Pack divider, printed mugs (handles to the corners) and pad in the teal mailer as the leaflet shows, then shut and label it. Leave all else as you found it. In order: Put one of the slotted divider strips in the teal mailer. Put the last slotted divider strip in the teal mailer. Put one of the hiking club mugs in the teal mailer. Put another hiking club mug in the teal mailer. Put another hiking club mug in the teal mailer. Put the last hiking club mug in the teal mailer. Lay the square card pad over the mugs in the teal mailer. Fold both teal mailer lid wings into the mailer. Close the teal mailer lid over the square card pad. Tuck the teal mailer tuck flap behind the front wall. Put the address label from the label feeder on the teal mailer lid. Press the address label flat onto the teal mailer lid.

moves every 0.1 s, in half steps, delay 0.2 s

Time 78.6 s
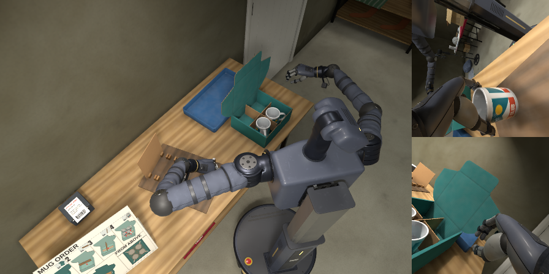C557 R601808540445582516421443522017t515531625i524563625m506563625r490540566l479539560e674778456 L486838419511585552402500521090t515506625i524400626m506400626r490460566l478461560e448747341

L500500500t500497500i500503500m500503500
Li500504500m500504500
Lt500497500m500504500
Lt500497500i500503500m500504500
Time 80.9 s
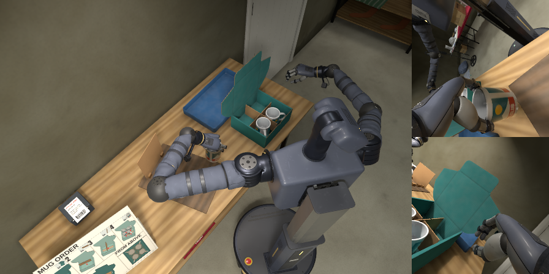C557 R601808540445582516421443522017t515531625i524563625m506563625r490540566l479539560e674778456 L494813440506589545403494525075t516498625i524408626m506409625r491460557l479460552e444747356

L577480576506490500500e501498601
L580480573506490500500r500498499l500499499e510492602
L582480570506490500500e516492600
L584482570508488498500e525494601
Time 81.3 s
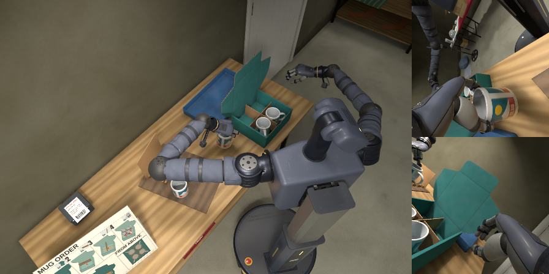C557 R601808540445582516421443522017t515531625i524563625m506563625r490540566l479539560e675778456 L509810457501588547402491519075t515498625i524408626m506409625r490459557l478459551e443748378

L582482570508488498500e530492600
L582482570508488498500e539488599
L580480573508488498500
L577480576508488498500
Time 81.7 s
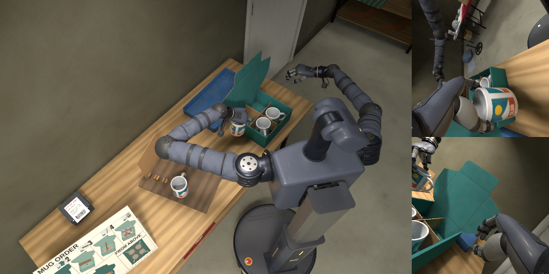C557 R601808540445582516421443522017t515531625i524563625m506563625r490540566l479539560e674779456 L525806471498586550401491511075t515498625i524408626m506409625r490457556l478458551e448747400

L573482577507488496500
L570482580507486496500
L566484586505486496500
L559486590505486496500
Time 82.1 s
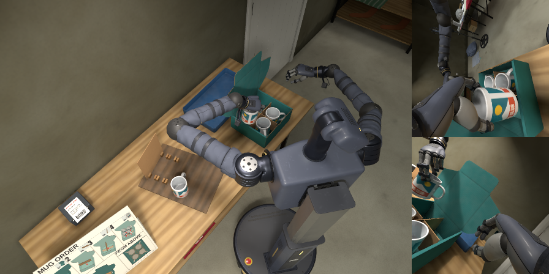C557 R601808540445582516421443522017t515531625i524563625m506563625r490540566l479539560e675778456 L542803487495584554400493502075t515498625i524408626m506409625r490457556l478458551e459745420

L546492595503486495500e565500559
L531500595503486495500e560504550
L515512584499486496500e555514541
L502524565496488495500t500478500e540524527
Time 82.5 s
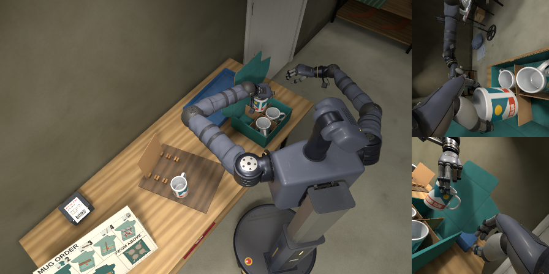C557 R601808540445582516421443522017t515531625i524563625m506563625r490540566l479539560e675779456 L557800508492583555401497491075t515498625i524408626m506409625r490457556l478458551e474746435

L495530537499492496500e524520515
L494528513
L496516499
L497502497
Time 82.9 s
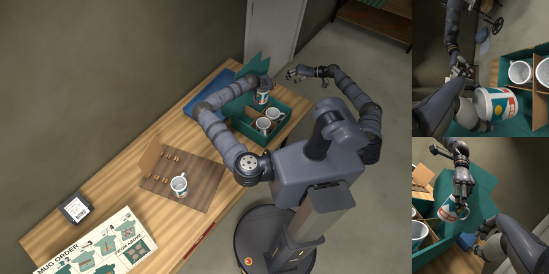C557 R601808540445582516421443522017t515531625i524563625m506563625r490540566l479539560e674778456 L560804522490585552402500482075t515498625i524408626m506409625r490457556l478458551e483749441

hold
hold
hold
hold
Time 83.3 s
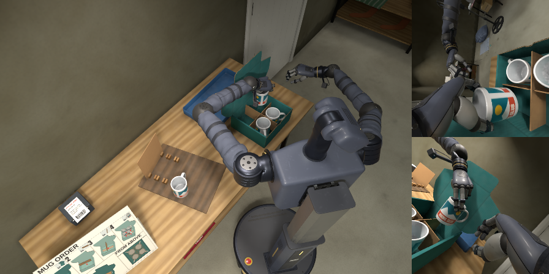C557 R601808540445582516421443522017t515531625i524563625m506563625r490540566l479539560e674778456 L559807522490585553402500482075t515498625i524408626m506409625r490457556l478458551e483750441

hold
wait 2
L499508498
L500520500
L500536500
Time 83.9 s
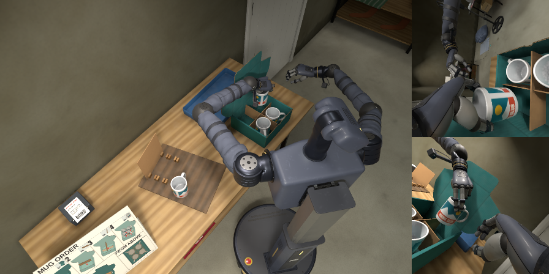C557 R601808540445582516421443522017t515531625i524563625m506563625r490540566l479539560e674778456 L559807522490584553402500482075t515498625i524408626m506409625r490457556l478458551e483750441

L500546500503500501500
L500556500
L499560498
L499562498
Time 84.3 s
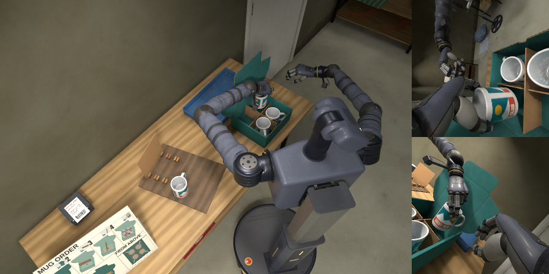C557 R601808540445582516421443522017t515531625i524563625m506563625r490540566l479539560e674778456 L559816522490584553402499482075t515498625i524408626m506409625r490457556l478458551e484754441

L500560500e511528501
L499560498e514526504
L499558498
L499542498
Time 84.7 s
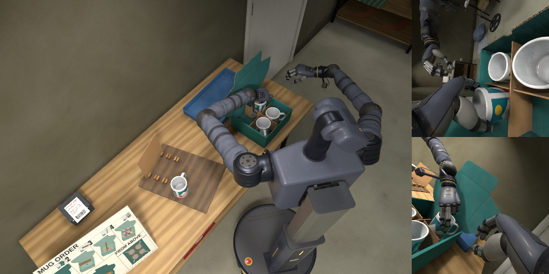C557 R601808540445582516421443522017t515531625i524563625m506563625r490540566l479539560e674778456 L559830523489584553402499482075t515498625i524408626m506409625r490457556l478458551e486762442

L501526497
L499512498
L499508498
L500502500
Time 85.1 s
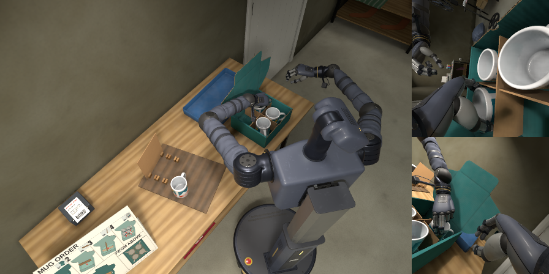C557 R601808540445582516421443522017t515531625i524563625m506563625r490540566l479539560e675778456 L559838522490584553402499482075t515498625i524408626m506409625r490457556l478458551e488767442

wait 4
Lt500489501i500506501m500506500
L500496500t501500500i500500501m500501500
L500484500t500501500i500498500m500498500
L499468498t499502500i500497500m500497500
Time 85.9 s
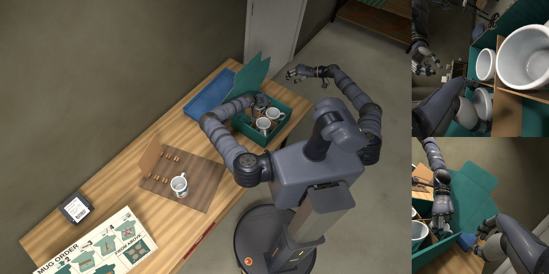C557 R601808540445582516421443522017t515531625i524563625m506563625r490540566l479539560e674778456 L559839523490584553402499482076t515499625i524408626m506409625r490457556l478458551e489768441

L500450494498498501500t499503500i500496499m500496500
L497442484i500497500
L484446457494498500500t500502500i500497500m500495500r500502502l500501501
L468462428491500499500r500502506l501502506e436468464
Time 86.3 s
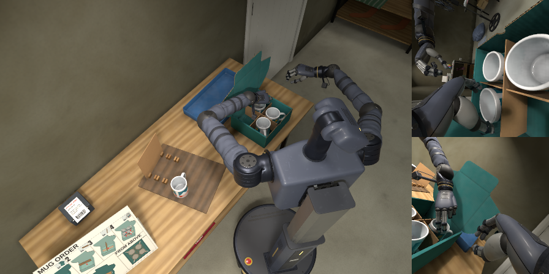C557 R601808540445582516421443522017t515531625i524563625m506563625r490540566l479539560e674778456 L559831522489584553402499481083t515503625i524404626m506405626r490457556l478458551e487764441

L451476413491502499500t500502500i500498500r500500505l500501504e428470454
L439486409492504501500r500501503l500501503
L431492411492506502500r500500502l501502503
L428494416492506502500r500500502l501502503
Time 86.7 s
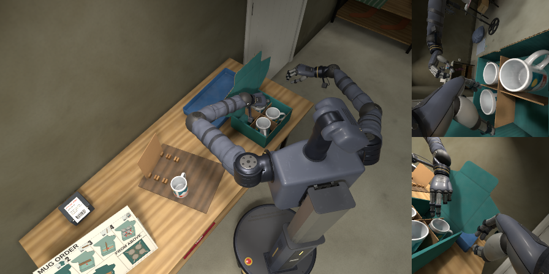C557 R601808540445582516421443522017t515531625i524563625m506563625r490540566l479539560e674778456 L551823507490587549402498482089t515505625i524401626m506401626r490459561l478460555e475758435

L425496419492506502500r500500502
L423498420492508502500r500500502l500500501
L420498421492508501500r500500502l500499501
L418498424492508501500r500500502
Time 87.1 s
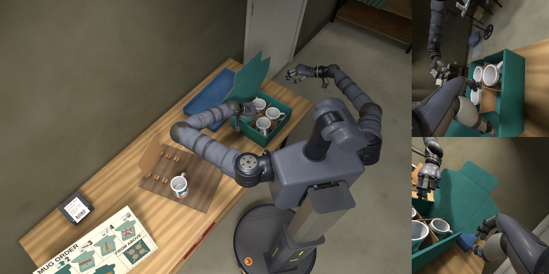C557 R601808540445582516421443522017t515531625i524563625m506563625r490540566l479539560e674778456 L535822489490589546401496486090t515505625i524400626m506401626r490459563l479462558e459754420

L419498425492508502500l500499501
L417498426492508502500r500501501e465486406
L417498426492508502500
L417498426492508502500
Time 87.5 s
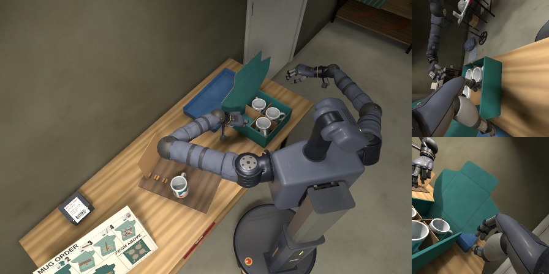C557 R601808540445582516421443522017t515531625i524563625m506563625r490540566l479539560e674778456 L518821473492590542400494493090t515505625i524400626m506401626r490459565l478461559e448751400

L416500424492508502500
L416498424492508501500
L418498424492508501500
L419498425492508502500
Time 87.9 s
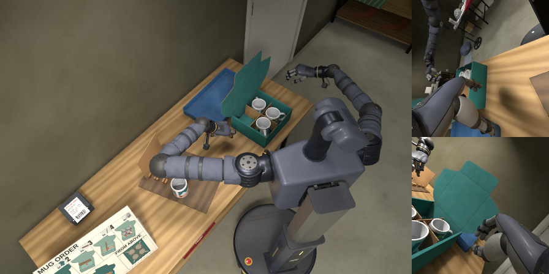C557 R601808540445582516421443522017t515531625i524563625m506563625r490540566l479539560e674778456 L500820457493592538400493499090t515505625i524400626m506401626r490460566l478461559e443749379

L419498425492506502500
L418498424492506501500
L420498421492508501500
Re500500500 L421498420492508501500e519500429
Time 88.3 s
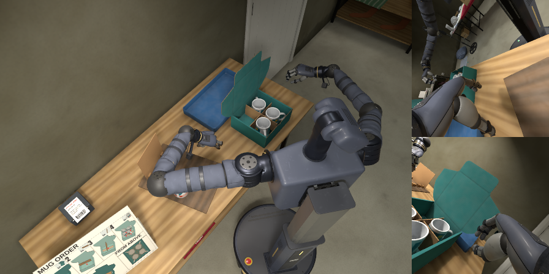C557 R601808540445582516421443522017t515531625i524563625m506563625r490540566l479539560e674778456 L483820441494594534400492504090t515505625i524400626m506401626r490460566l478461559e444748359

L423498420491506499500
L425498417491506499500
L428500414491506499500
L432500413491506499500
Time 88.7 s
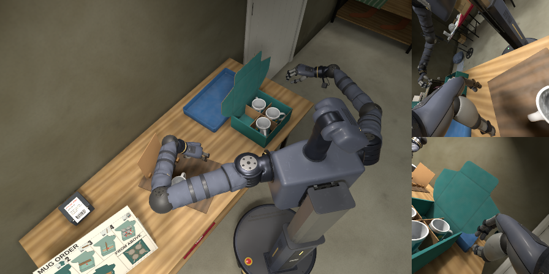C557 R601808540445582516421443522017t515531625i524563625m506563625r490540566l479539560e674778456 L467819424496595529401493510090t515505625i524400626m506401626r490460566l478461559e448747343

L436502414489506497500
L442508418489506497500
L455518433488504495500
L469526449489502493500
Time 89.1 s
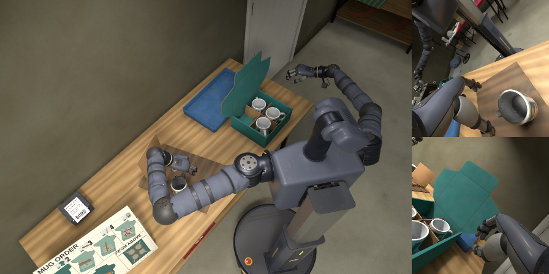C557 R601808540445582516421443522017t515531625i524563625m506563625r490540566l479539560e674778456 L453819405499597523401495515090t515505625i524400626m506401626r490460566l478461559e452745332

L484530471492502496500
L495528491
L500518500498500501500
L500506500
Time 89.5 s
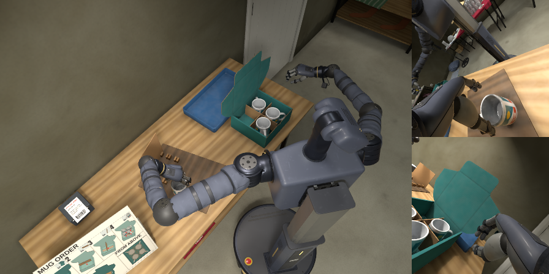C557 R601808540445582516421443522017t515531625i524563625m506563625r490540566l479539560e674778456 L448825396503598518401500517090t515505625i524400626m506401626r490460566l478461559e453744331

hold
hold
L499522509
L497544516500498500500e485512526
L496552514
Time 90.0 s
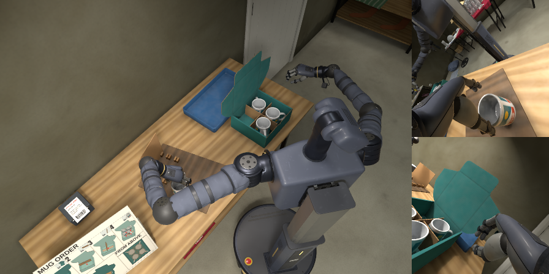C557 R601808540445582516421443522017t515531625i524563625m506563625r490540566l479539560e674778456 L448826396503598517401500517090t515505625i524400626m506401626r490460566l478461559e452744332

L497546505
L500528500
hold
L501500497
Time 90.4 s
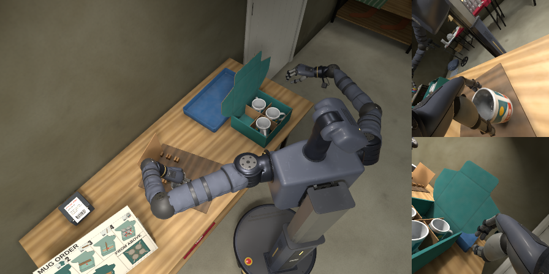C557 R601808540445582516421443522017t515531625i524563625m506563625r490540566l479539560e675779456 L447836398503598517401500516090t515505625i524400626m506401626r490460566l478461559e449746338

hold
L500500500
hold
L501500502
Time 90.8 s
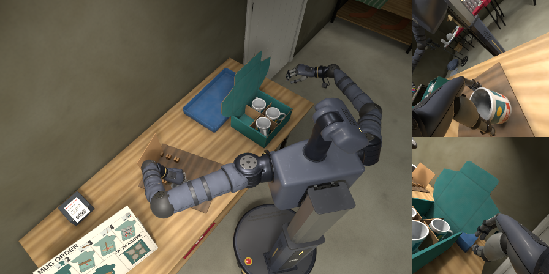C557 R601808540445582516421443522017t515531625i524563625m506563625r490540566l479539560e675779456 L447837398503598517401500516090t515505625i524400626m506401626r490460566l478461559e449746339

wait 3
Lt500498500i499504500m500504500
hold
Lm500504500
Lt500498500i500503500m500505500
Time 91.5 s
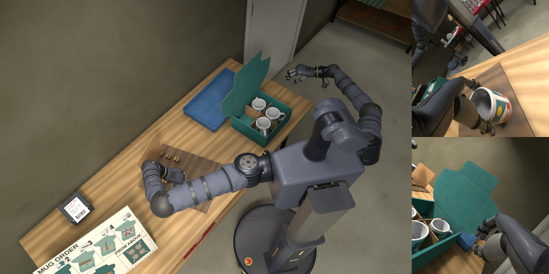C557 R601808540445582516421443522017t515531625i524563625m506563625r490540566l479539560e675779456 L447837398503598517401500516089t515505625i524401626m506401626r490460566l478461559e449747339

Lt500498500i500503500
Li500503500m500505500
Lt500498500i500503500m500499500
L500500500t500498500i500503500m500499500
Lt500503500i500499500
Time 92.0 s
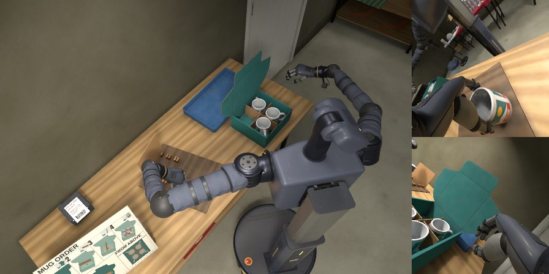C557 R601808540445582516421443522017t515531625i524563625m506563625r490540566l479539560e675779456 L447837398503598517401500516079t515502625i523407626m506408626r490460566l478461559e449747339

Lt500494500i500502500m500505499
Lt500484501i500507500m500510499r500500497l501500497
Lt500476501i500511501m500513499
Lr500500497
Lt500478500i499511501m500513499r500500497l501500498
L500492500i499511500l500500498
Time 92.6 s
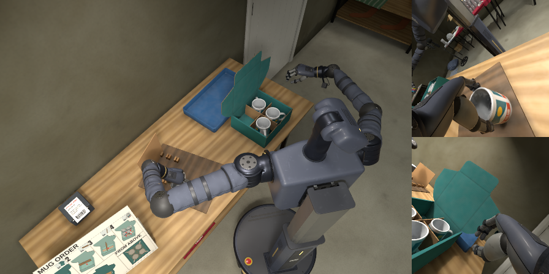C557 R601808540445582516421443522017t515531625i524563625m506563625r490540566l479539560e675779456 L447837398503598517401500516075t516499625i524409626m506409625r490460563l479461557e449747339

L500478500r500500497l500500498
L501456504498498501500r500500497l500500498
L503438510494492502500
L507428529490484501500r500499498l500499498
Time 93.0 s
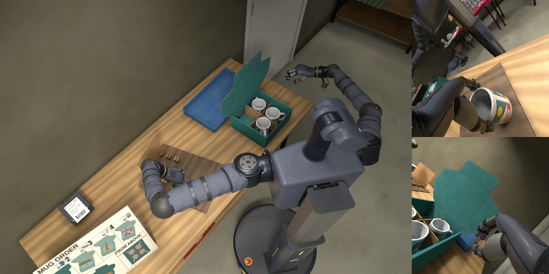C557 R601808540445582516421443522017t515531625i524563625m506563625r490540566l479539560e675779456 L447835398503599517401500516075t516499625i524409626m506409625r490460560l479461554e450746338

L512430557486476502500
L522438581486470502500
L534446592489468504500r499499499l500499499
L545454593489468504500
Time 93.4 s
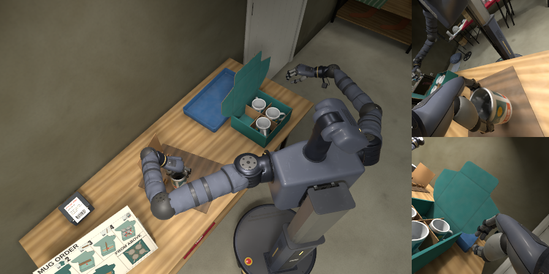C557 R601808539445582516421443522017t515531625i524563625m506563625r490540566l479539560e675779456 L449820407499600509400499502075t516499625i524409626m506409625r491460558l479460552e450745337

L556460587491468505500
L565464582493468504500t501478500r500499499l500499499
L572468580494468506500
L577472576494468506500
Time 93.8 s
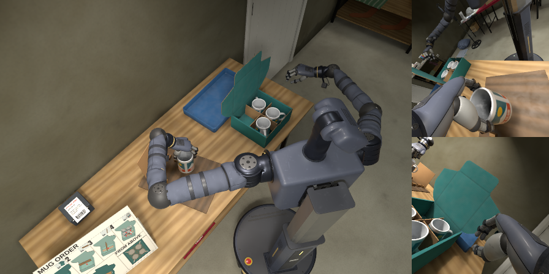C557 R601808540445582516421443522017t515531625i524563625m506563625r490540566l479539560e675779456 L457812424495600501402495481075t515499625i524409626m506409625r490459557l478459552e446746347

L584474570496468506500r500498499
L588476564498468507500
L593480558498468507500
L596482555498468507500e494498571
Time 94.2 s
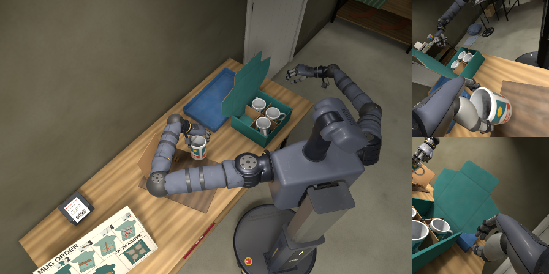C557 R601808540445582516421443522017t515531625i524563625m506563625r490540566l479539560e675779456 L476806441490599494410489457075t516499625i524409626m506409625r490457556l478458551e444747358

Re499496498 L597484553500468506500e498492578
L598486550500466506500e501494588
L599488546500466506500e510496596
L601488545502466506500e520490605
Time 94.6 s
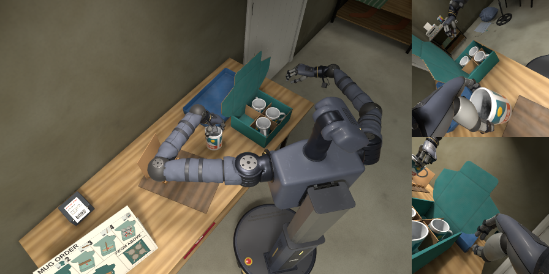C557 R601808540445582516421443522017t515531625i524563625m506563625r490540566l479539560e674778456 L496803453486599490424483438075t516499625i524409626m506409625r490457556l478458551e443747374

L603488544502466508500
L602492542502466508500
L599492546504464507500
L593494547504464507500
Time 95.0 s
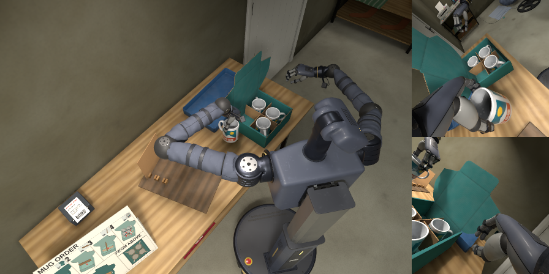C557 R601808540445582516421443522017t515531625i524563625m506563625r490540566l479539560e675778456 L517801462484598487442480421075t516499625i524409626m506409625r490457556l478458551e447745397

L588496551506464506500
L579498554506464506500e581488600
L567500556508464506500
L552500563511464507500
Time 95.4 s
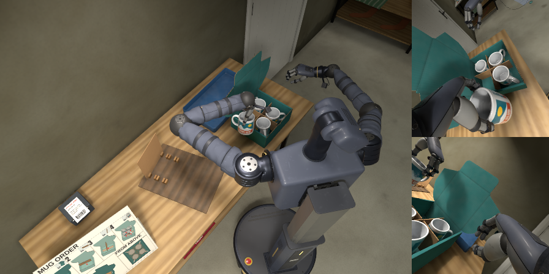C557 R601808540445582516421443522017t515531625i524563625m506563625r490540566l479539560e675778456 L535800471482597486463480409075t516499625i524409626m506409625r490457556l478458551e461744422

L537502568510464505500
L518504576512464505500
L499506582514466504500
L486508578518470503500e531502519
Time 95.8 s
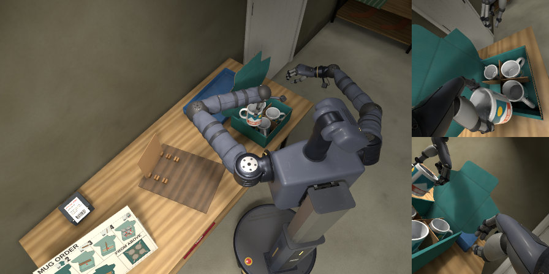C557 R601808540445582516421443522017t515531625i524563625m506563625r490540566l479539560e675779456 L547801487482597487493486401075t516499625i524409626m506409625r490457556l478458551e477743438

Re498500501 L475510565519472500500
L476512543517480501500e508512506
L487518519e501518502
L496522501502498499500e500516500
